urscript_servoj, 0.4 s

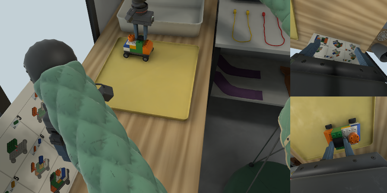R joints 117 56 -115 102 -76 85 -41, 775 -362 110, 0 0 -100, 99 -12 0, 31. L joints 119 51 -99 96 109 -101 45, 774 321 288, 0 0 -100, 0 100 0, 110. Torso joints 451. Camera 539 631 780, 15 -67 -73, -98 -20 -3
servoj([2.0451, 0.9732, -2.0039, 1.7809, -1.3299, 1.4821, -0.7073]) # right
rq_move(184) # right
servoj([2.0710, 0.8946, -1.7275, 1.6729, 1.8996, -1.7693, 0.7870]) # left
rq_move(0) # left
set_torso([0.451])

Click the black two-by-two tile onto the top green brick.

servoj([2.0382, 0.9769, -2.0051, 1.7817, -1.3358, 1.4777, -0.7092]) # right
rq_move(214) # right
servoj([2.0705, 0.8941, -1.7277, 1.6720, 1.8994, -1.7692, 0.7866]) # left
